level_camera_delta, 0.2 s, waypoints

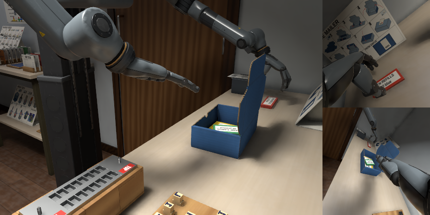R -19 205 569, 15 99 9, 85 -17 50, 28, tips 58 103 74, 33 142 96, 6 153 101, -22 144 97. L 469 295 1062, -1 100 -1, -84 0 54, 67, tips 17 -5 123, 27 -88 125, 6 -88 125, -16 -89 121. Base. Camera 376, 0 34 94, 100 1 0

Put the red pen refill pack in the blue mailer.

R499500500500500500501r500501499 L500511500500500499501t500500500i500500500m500500500r501501500 B500500500
